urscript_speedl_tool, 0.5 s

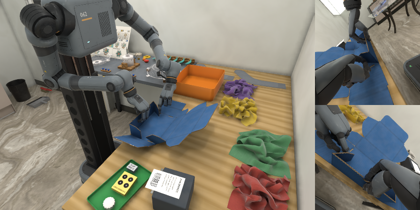R -107 591 780, -15 99 7, 86 17 -47, 0, tips 16 38 123, 24 52 123, 6 52 124, -13 51 120. L 17 618 909, -1 100 -3, 33 3 94, 0, tips 35 -77 95, 30 -111 120, 6 -40 65, -13 -38 59. Base. Camera 639, -2 55 83, 100 4 0

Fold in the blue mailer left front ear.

speedl(in_tool([0.000, 0.000, 0.000, 0.00, 0.00, 0.00]), a=5) # right
rq_move(255) # right
set_thumb([0.000, 0.000, 0.000]) # right
set_index([0.000, 0.000, 0.000]) # right
set_middle([0.000, 0.000, 0.000]) # right
set_ring([0.000, 0.000, 0.000]) # right
speedl(in_tool([-0.066, 0.121, -0.021, 0.10, 0.00, -0.03]), a=5) # left
rq_move(255) # left
set_thumb([0.000, 0.000, 0.000]) # left
set_index([0.000, 0.003, 0.000]) # left
set_middle([0.000, 0.000, 0.000]) # left
set_ring([0.000, 0.000, 0.000]) # left
set_base([0.000, 0.000, 0.000])
